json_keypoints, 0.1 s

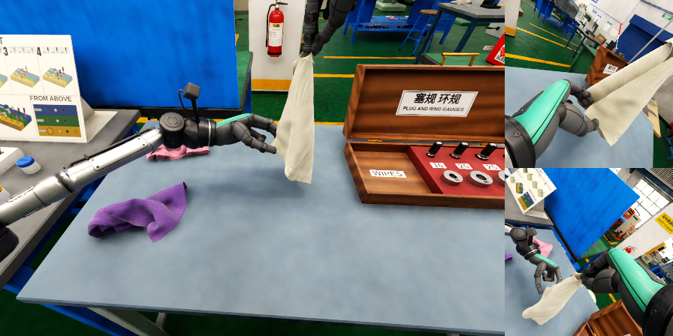R 544 -64 339, 21 14 -97, 79 56 25, 0, tips 16 43 124, 24 49 125, 7 45 124, -10 43 56, -22 41 51. L 554 -13 135, -33 -90 -30, -94 34 0, 34, tips 15 -22 124, 24 -71 125, 6 -71 125, -10 -40 66, -21 -39 60. Base. Head 4 36. Camera 149 6 444, 72 6 -70, 7 -100 -1
{"right": {"points": [518.7, -81.7, 455.4, 535.9, -70.0, 336.8, 551.6, -58.8, 341.9], "thumb": [15.9, 42.8, 124.4], "index": [23.8, 49.2, 125.4], "middle": [7.0, 45.2, 124.1], "ring": [-9.7, 42.8, 55.6], "little": [-21.7, 41.4, 51.0]}, "left": {"points": [593.2, 94.1, 171.1, 528.5, -4.1, 135.1, 579.3, -22.7, 134.9], "thumb": [14.8, -22.1, 124.3], "index": [23.6, -71.2, 124.9], "middle": [6.4, -71.2, 125.5], "ring": [-10.0, -40.4, 66.2], "little": [-21.0, -39.3, 59.6]}, "base": [0.0, 0.0, 0.000], "head": [0.071, 0.627]}

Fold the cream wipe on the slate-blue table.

{"right": {"points": [518.6, -81.7, 455.5, 535.8, -70.0, 336.9, 551.6, -58.8, 342.0], "thumb": [17.5, 64.3, 115.2], "index": [20.1, 37.7, 120.4], "middle": [4.9, 37.8, 120.0], "ring": [-10.0, 42.7, 55.5], "little": [-21.3, 41.4, 51.3]}, "left": {"points": [593.2, 94.1, 171.0, 531.6, -5.2, 135.0, 576.3, -21.5, 134.9], "thumb": [14.8, -26.1, 124.3], "index": [23.6, -68.2, 124.9], "middle": [6.4, -66.7, 125.5], "ring": [-9.8, -40.4, 65.9], "little": [-20.7, -39.3, 59.7]}, "base": [0.0, 0.1, 0.000]}
